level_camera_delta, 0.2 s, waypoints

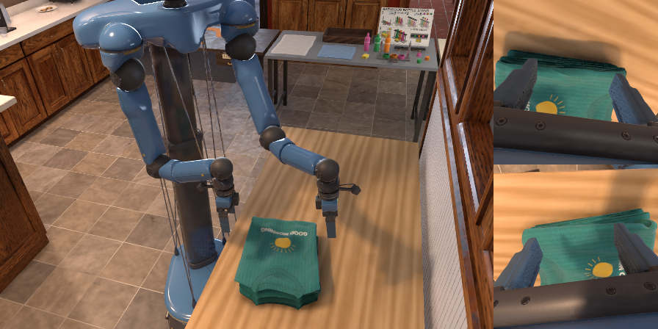R -110 1012 1073, 3 100 -4, 15 3 99, 92. L 248 996 1016, 12 99 -8, -17 -6 -98, 92. Base. Camera 2034, -3 58 81, 100 4 0

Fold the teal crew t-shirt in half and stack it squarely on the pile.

done
